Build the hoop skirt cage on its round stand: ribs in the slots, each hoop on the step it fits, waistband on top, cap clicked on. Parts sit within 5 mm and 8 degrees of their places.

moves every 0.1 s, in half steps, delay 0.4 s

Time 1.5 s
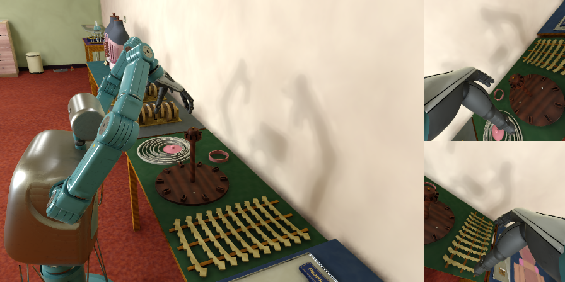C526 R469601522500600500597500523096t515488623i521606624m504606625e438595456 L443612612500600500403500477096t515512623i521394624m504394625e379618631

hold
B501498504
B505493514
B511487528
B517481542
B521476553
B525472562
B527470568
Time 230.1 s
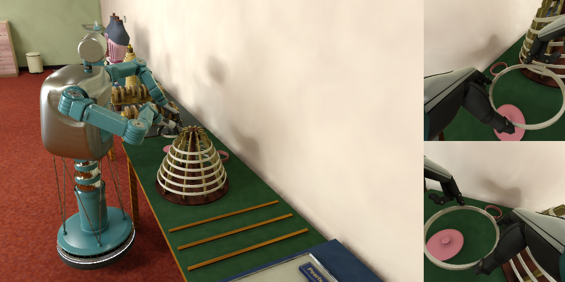C526 R448690664500594534600500500071t516489622i515605624m506543574e421648574 L448690696499594466400499500071t515511623i515394624m506457575e386622771

R526422426 L528422419i502503501e557450439
R527426423t501504501i502499501 L531424416e554450436
R531432420 L533428413e552454428
R534436417e482478466 L537434412t504496501i501504502e548458423
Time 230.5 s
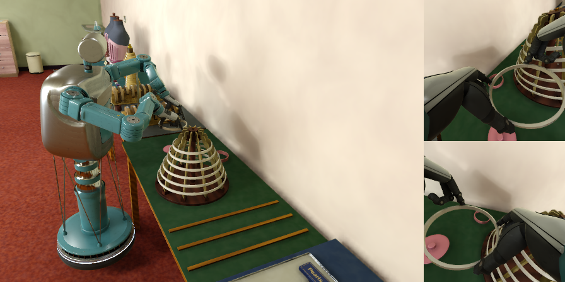C526 R453673649500594534600500500071t516489622i515605624m506543574e420638560 L453673681499594466400499500071t515511623i515393623m506457575e398613763

R537438414e467468443 L538438410e544462416
R539448412 L541446407i501505502e541470413
R542452410 L545452403e537476408
R546466409i501496502 L548466402i501505502e535486400
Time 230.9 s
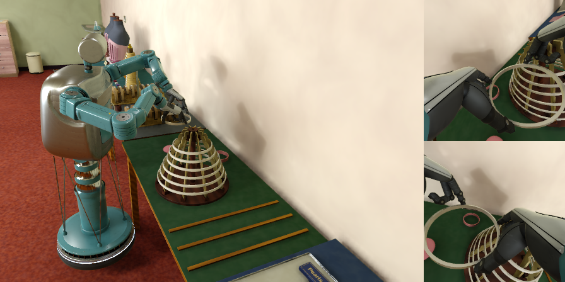C526 R460658632500594534600500500071t515490622i515607623m506543574e415631547 L460658664499594466400499500071t515511623i515393623m506457575e408603748

R554478409 L555478403
R557494410i501495502 L557492404i501505502
R555514419t502503501 L556514413i501505502
R550534435 L552534428
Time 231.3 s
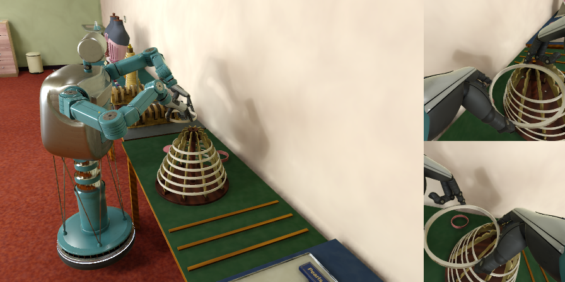C526 R469648613500594534600500500070t515490623i515607623m506543574e408625536 L469648645499594467400499500071t516511623i515393623m506457575e416598729

R539548455 L541548448
R522552477t503504501i502496502 L523552470i501505502
R508552493 L509550487e504520484
R502546501 L502546493e502516493
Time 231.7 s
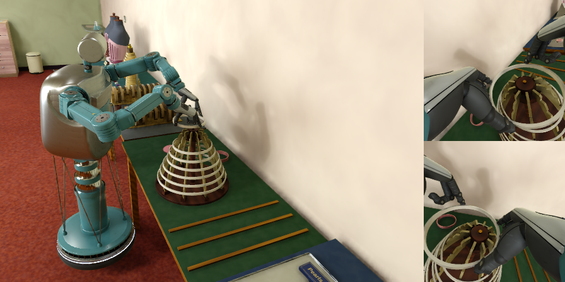C526 R480650596500594534600500500071t515489622i515606624m506543574e404627532 L481651627499594467400499500071t516511622i515394624m506457575e421603709

R501542502 L501540496
R499538502 L501538496
R499532504 L499532496
R499526504t502503500i502495502 L499526496
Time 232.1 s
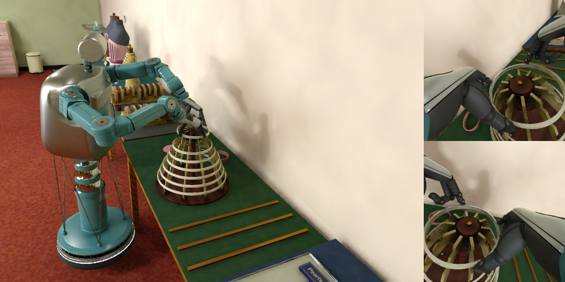C526 R484661592500594534600500500070t516490623i515606624m506543574e403631532 L484661624499594466400499500071t516511622i515394624m506457575e423608704

R499520504 L499520496t503496501
R499512504 L499512496
R499506504 L499506496
R499506504
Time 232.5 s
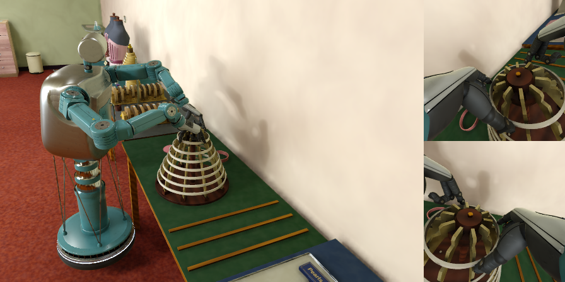C526 R484667592500594534600500500070t515490623i515606623m506543574e402633531 L484668624500594466400500500071t516511622i515394624m506457575e423612704

Ri501494502
hold
hold
Li501506502
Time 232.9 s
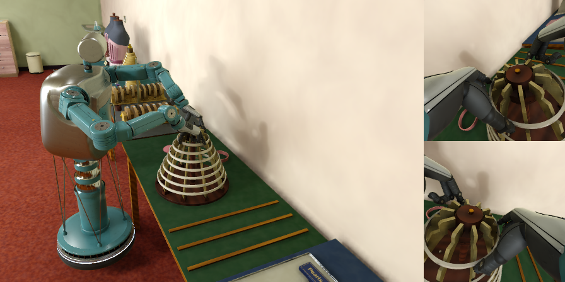C526 R484669592501594534600499500070t515490622i516607623m506543574e402634531 L484669624500594466400500500071t516511622i515394624m506457575e423613704

Rt503502501i501493503
hold
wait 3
R497504503 L501504498
R498504501i502496502 L500502500
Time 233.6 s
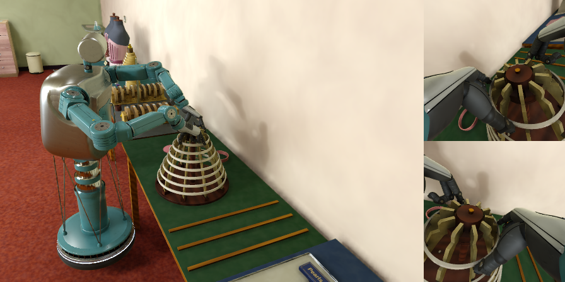C526 R484669592501594534600499500071t515488622i515605624m506543574e402634531 L484669624500594466400500500071t516511622i515395624m506457575e423613704

R498502494i501496502 L500500506
R498498486 L501498516i500505502
R498488473i500497501 L501492533i500504501
R499480463t499500500 L503492551500500500500t502498500i500499500
R501476454t498497500i499505498 L505504574501502502500t498502500i500495498e495494562
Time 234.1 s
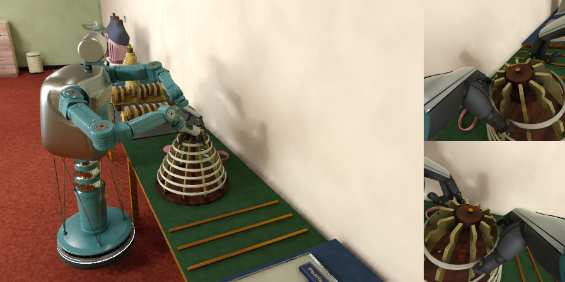C526 R484669591501594534600499500069t517489623i516604624m506543574e401634531 L484669625500594466400500500070t517511623i516396624m506457575e423613705

R503476453500502500500t498496500i499505498 L508518590501504504500t497503500e490498574
R505476453 L508526598503504503500t497503500
R503478455t499499500 L507530602503506503500t498503500
R503480453499502498500 L505532603504506505500
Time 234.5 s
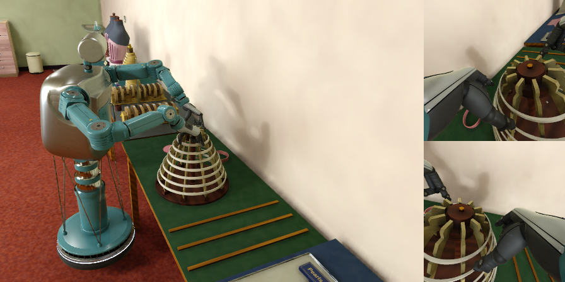C526 R484665584500594534600500500067t517490623i516601625m506543574e399632528 L484668635499594466400499501065t519508623i516400626m506457575e423612714

R503482460499504496500 L505530603504508505500i499495498e478512567
R505490474499508496500 L507532602504510505500e476514561
R505498490499510496500 L508536600504510505500e478520552
R507500496497510497500 L511540593504508505500e479524544
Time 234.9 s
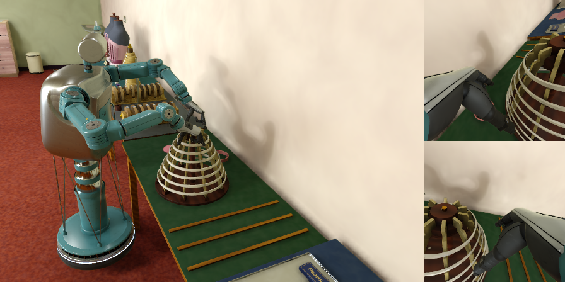C526 R484660574501594534600499499070t515487623i515601625m506543574e396630525 L485674657495595468400497505070t515513623i516399625m506457575e419614731

R508496491497508497500 L513534580502506501500i500496499e483522534
R505496490497504497500 L509524553
R503496491498502499500 L504514528502502499500
L501506510
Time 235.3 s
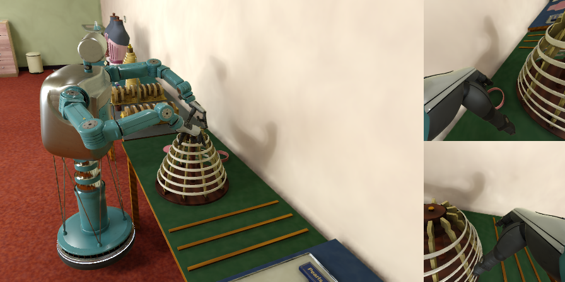C526 R486659570506594533600496493070t515488623i515601625m506543574e394630524 L487682678490595471401493511070t515513623i515398625m506457575e414618743

hold
hold
hold
hold
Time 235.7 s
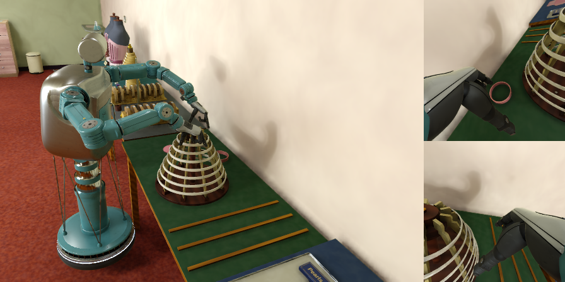C526 R487658569508595531599495491070t515488623i515601625m506543574e394629524 L488685686490595472401493513072t515512623i515395624m506457575e413621746

L501498498
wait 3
Lt500501500i501498500
Lt500506497i502492496m499496512
Lt500514492i503485491m498473534
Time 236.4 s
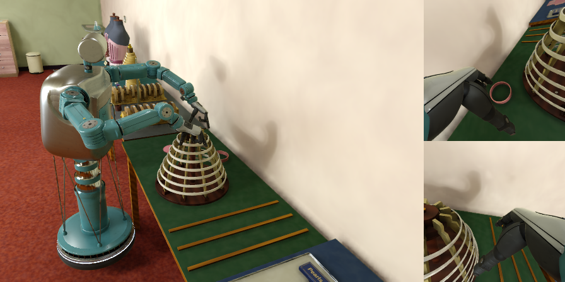C526 R487658569508595531599495491070t515488623i515601625m506543574e394629524 L488685685490595472401493513072t515513623i515394624m506457575e413621746

Lt502519488i505480487m498435538
Lt499517487i504482486m499422520
Li503489490m500443501
Lt499505495m500474494
Lt498502498m500489495
Lt501501498
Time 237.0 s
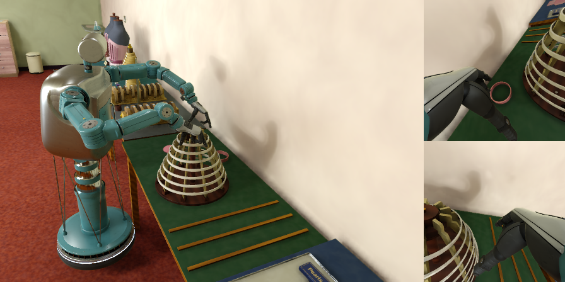C526 R487658569508595531599495491070t515488623i515601625m506543574e394629524 L488685685490595472401493513096t516529614i519378614m504415615e413621746

Lm500496498 B502497500
Lt501500499 B508489499
B516478499
B524467498
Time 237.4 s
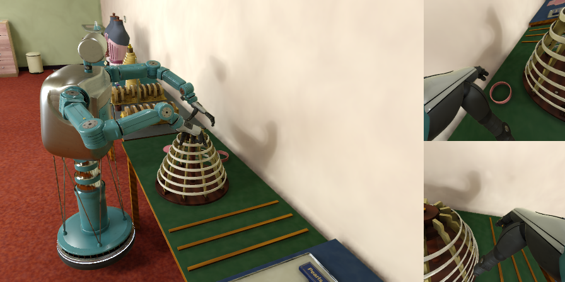C526 R487658569508595531599495491070t515488623i515601625m506543574e394629524 L488685685490595472401493513096t514536607i521371607m504372609e413621746

B530459498
B533454498
B534453498
B533455497
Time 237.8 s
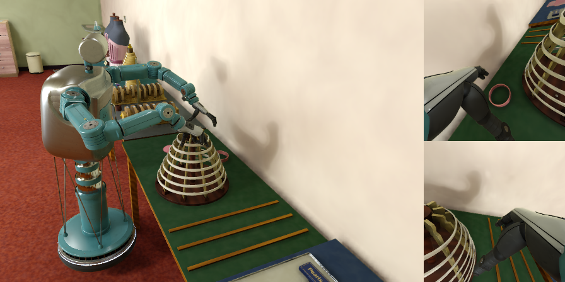C526 R491658562508595531599495490070t515488623i515601625m506543574e400629515 L493685679490595472401493513096t515536606i521371607m504370608e420621737

B529460498
R499498502 B523468498
B515479499
B507490499
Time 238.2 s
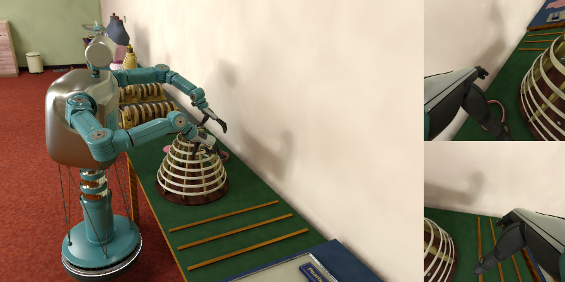C526 R506658540508595531599495490070t515488623i515601625m506543574e415629494 L509685657489595472401493514096t515536606i521371607m504370608e436621715

hold
hold
hold
hold
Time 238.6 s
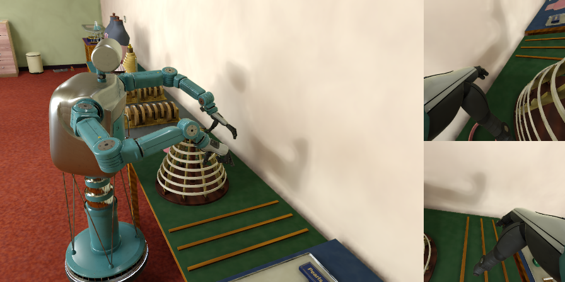C526 R515659527508595531599495489070t515488623i515601625m506543574e422629484 L518685643489596473401493514096t515536606i521371607m504370608e444621704

hold
hold
L500506506502500499500t500499501i500501501m500501501
L501514516504500499500t500496505i500505504m500505504
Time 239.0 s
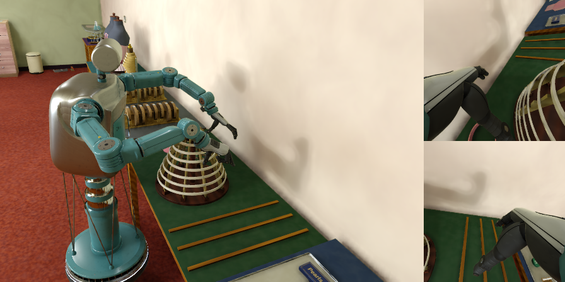C526 R514658527508595531599495489070t515488623i515601625m506543574e421629484 L518685644489595472401493514096t515536606i521371607m504370608e443621705

L501532537508502498500
L502548558513502494500i500504504m500504504
L502562572517502493500t500499500i500499500m500501500
L502568579519502492500t500493504i500505503m500503501
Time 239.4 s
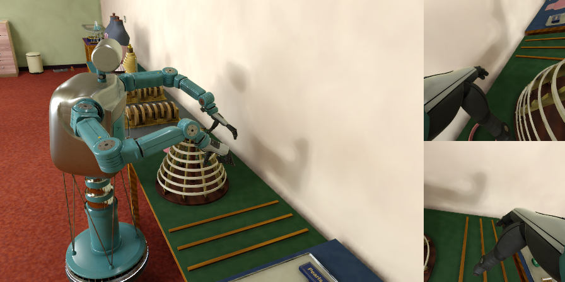C526 R514658527508595531599495489070t515488623i515601625m506543574e422629484 L518687645490596474401493514096t515535607i521372608m504371610e443621705

L501572583519502492500t500498501i500501500m500501500e488522516
L503570580519502492500t500495503i500505503m500503502e491522511
L502568577517504493500t500503499i500498500m500499501e490526509
L501568568515502494500t500500501i500500501m500499500
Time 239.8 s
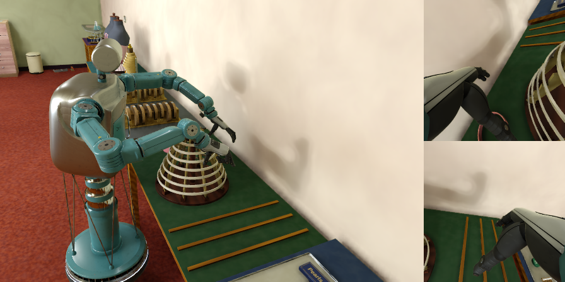C526 R514658527508595531599495489070t515488623i515601625m506543574e422629484 L518699660493599485401496515096t515531611i521375611m504375612e441626709

L501562548511502495500t500503499i500498499
L501554525507500496500
L501534510
L501518504
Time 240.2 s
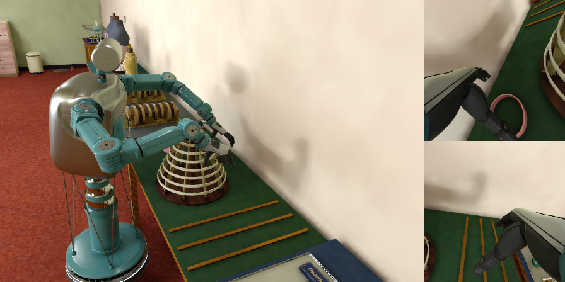C526 R514658527508595531599495489070t515488623i515601625m506543574e421629484 L519714677498600497401499517096t515529613i521377613m504376614e439632711

hold
hold
hold
hold
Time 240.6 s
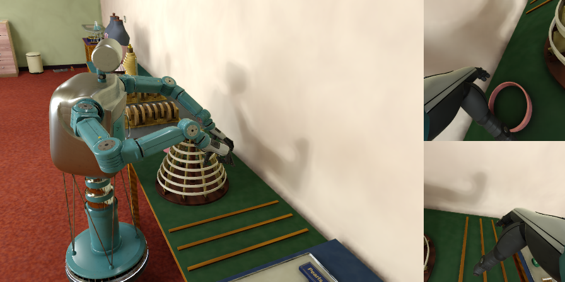C526 R514658527508595531599495489070t515488623i515601625m506543574e422629484 L519722680500600500401500517096t515531612i521376612m504376613e439636710

hold
L499500502
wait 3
L500502500
L500506500
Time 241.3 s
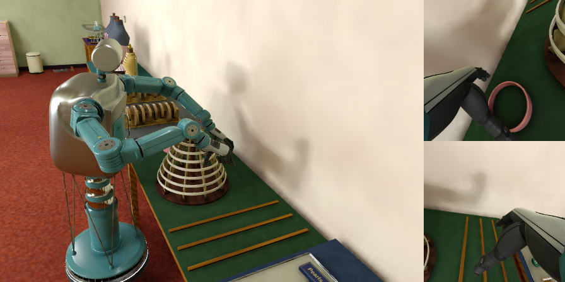C526 R514658527508595531599495489070t515488623i515601625m506543574e422629484 L519722680500600500401500517096t515531612i521376612m504376613e439636710

L500516500
L500522500
L501526498
L500526500
L500526500
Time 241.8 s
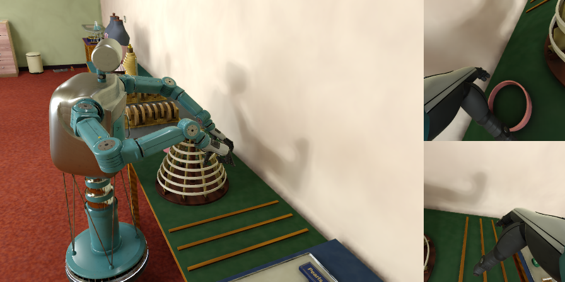C526 R514658527508595531599495489070t515488623i515601625m506543574e422629484 L519724681500600500401500517096t515531612i521376612m504376613e439637709

L500524500
L500522500
L500518500
L500512500
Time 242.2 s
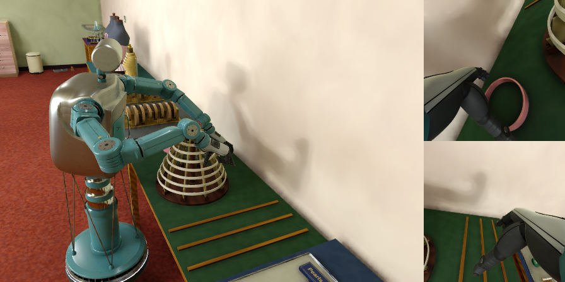C526 R514658527508595531599495489070t515488623i515601625m506543574e422629484 L519729680500600500401500517096t515531612i521376612m504376613e439641707

L502506499
hold
hold
hold
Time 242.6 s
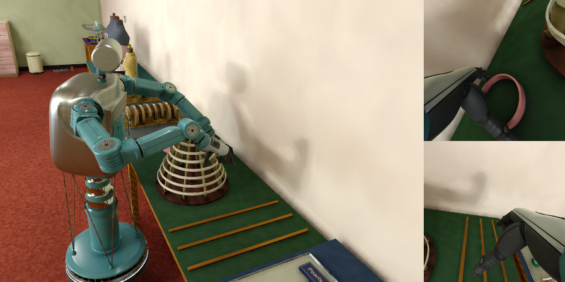C526 R514658527508595531599495489070t515488623i515601625m506543574e422629484 L519733680500600500401500517096t515531612i521376612m504376613e440644705

Lt500494503i500506504m500505504
Lt500489506i500512508m500511508
Lt500489507i500512508m500511508
Li500511508m500512508
Lt500500501i500504503m500505503
Lt500504497i500502500m500498498
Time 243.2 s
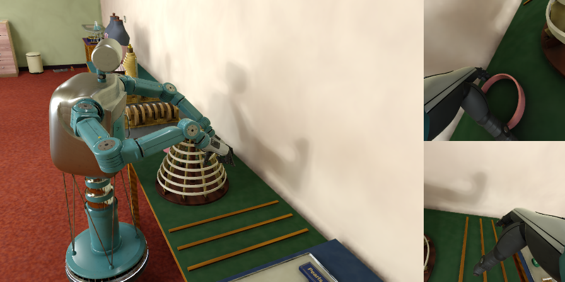C526 R514658527508595531599495489070t515488623i515601625m506543574e422629484 L519733680500600500401500517096t515528614i521379614m504378615e440644705

Lt500499499i500504500m500498497
Lt500494501i500505500m500500498
Lt500494502i500505501
Lt500492503i500508504m500505503
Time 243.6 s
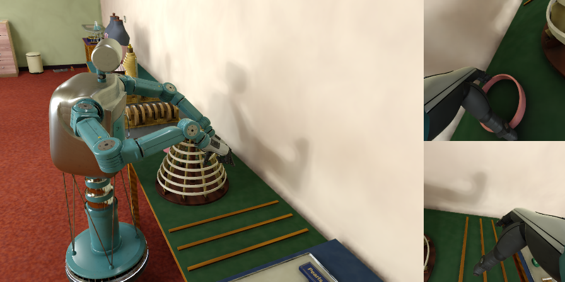C526 R514658527508595531599495489070t515488623i515601625m506543574e422629484 L520733680501600500401501517096t515523618i521387621m504389623e440644705

Lt500495502i500509504
Lt500494502i499511504m500505502
Lt500494502i499512504m500504501
hold
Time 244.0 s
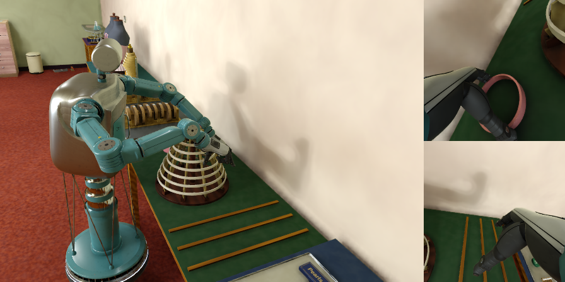C526 R514658527508595531599495489070t515488623i515601625m506543574e422629484 L519733680500600500401500517096t515520618i521389620m504388621e440644705

hold
L498498501
L498492501
L500476500e502478508
L501462498
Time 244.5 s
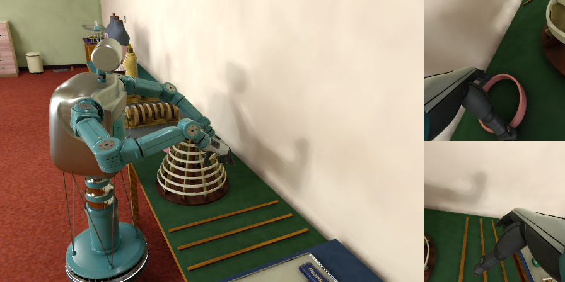C526 R514658527508595531599495489070t515488623i515601625m506543574e422629484 L519733680501600500401501517096t516519619i521389621m504390623e440644705

L498448494
L492438488t498495502i500511504
L487424477501502502500
L482414466
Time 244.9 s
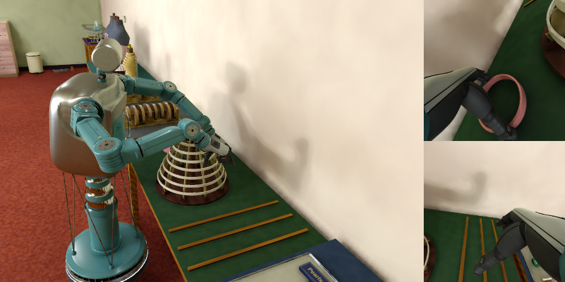C526 R514658527508595531599495489070t515488623i515601625m506543574e421629484 L519729680500600500401500517096t516519619i521389621m504390623e440640707

L477406459e488446524
L474404455e489446520
L474406454i499512504m501503501e491448513
L475406451e495452506
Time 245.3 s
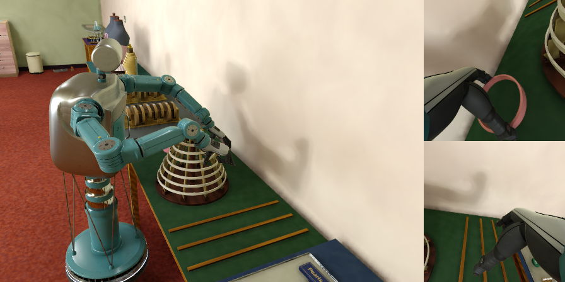C526 R514658527508595531599495489070t515488623i515601625m506543574e422629484 L517713676500600500402500518096t515520619i522389621m504390623e437631713

L475406451e498456501
L475408451e498456499
L475408449e502454491
L473410445e504456486
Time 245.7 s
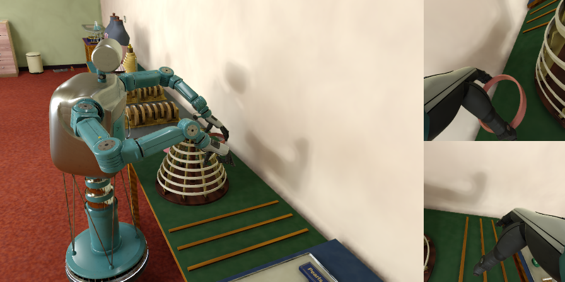C526 R514658527508595531599495489070t515488623i515601625m506543574e422629484 L511693666500600500402500518096t515520619i522389621m504390623e435620716

L473410443e505452482
L472414440
L471416436
L470422432
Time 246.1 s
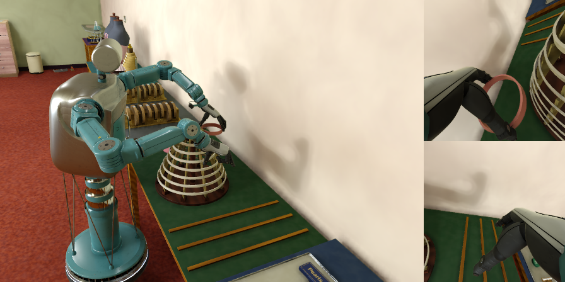C526 R514658527508595531599495489070t515488623i515601625m506543574e422629484 L506673655500600500402500518096t515520619i522389621m505390623e435611715

L466428429
L465436423e513454452
L461446418t500495501e516456441
L458460412e515462439
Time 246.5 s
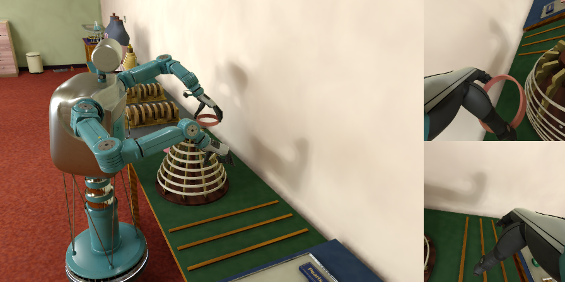C526 R514658527508595531599495489070t515488623i515601625m506543574e422629484 L500655641500600500402500518096t515520619i522389621m505390623e437601709

L455480411e518470432
L456494413
L465512431i498513504
L476526455
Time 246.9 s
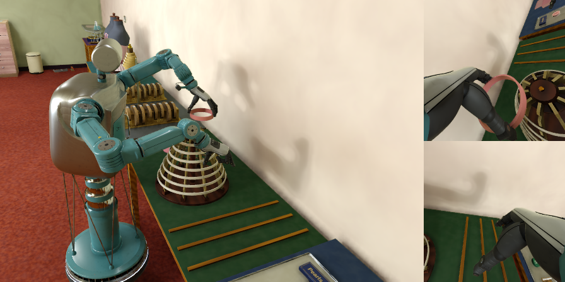C526 R514658527508595531599495489070t515488623i515601625m506543574e422630484 L491643624499600500402499518096t515520619i522389621m505390623e441592697

L489534478
L496534495
L500524500
L500512500
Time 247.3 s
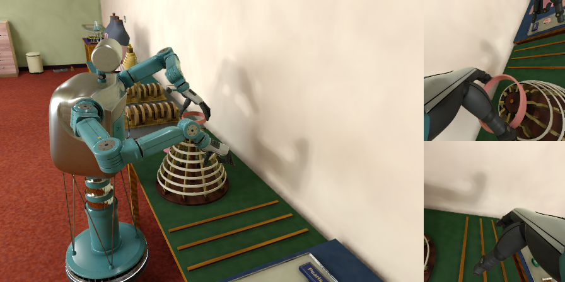C526 R514658527508595531599495489070t515488623i515601625m506543574e422629484 L484645609499600501402499518096t515520618i521389621m505390623e444590685

L500504500
L500502500499500498500
hold
hold
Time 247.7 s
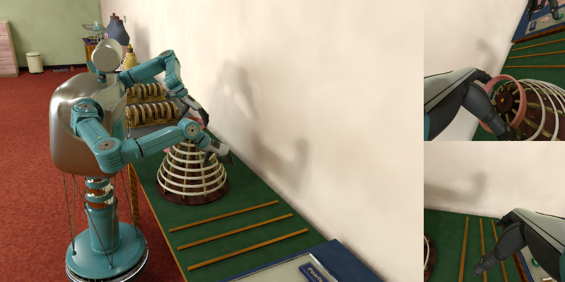C526 R514658527508595531599495489070t515488623i515601625m506543574e422629484 L483650608499600500402499518096t515520618i521389621m504391623e445593685

hold
L501502502
L502508501
L504512501498500499500
L504516499
L502518499
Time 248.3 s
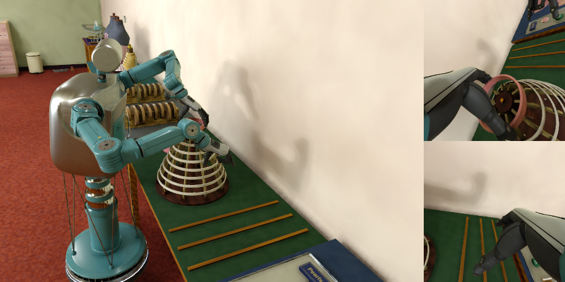C526 R514658527508595531599495489070t515488623i515601625m506543574e422629484 L483651608500600500402500518096t515520618i521389621m504391623e445593685

L500518500499500498500
L500518500e501502498
L500518500i500513504m500502500
L500518500
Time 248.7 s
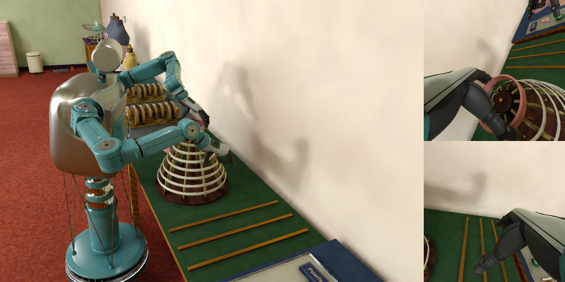C526 R514658527508595531599495489070t515488623i515601625m506543574e422629484 L484653608501600499402501518096t515520618i521389621m504391623e446595685

L500518500
L500514500
L500510500
hold
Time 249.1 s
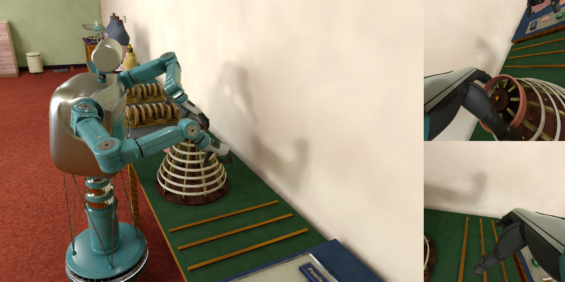C526 R514658527508595531599495489070t515488623i515601625m506543574e422629484 L484657608502600499402502518096t515520618i521389621m504390623e447596685

L500502500
hold
hold
Lt500497501i499506502m500501500
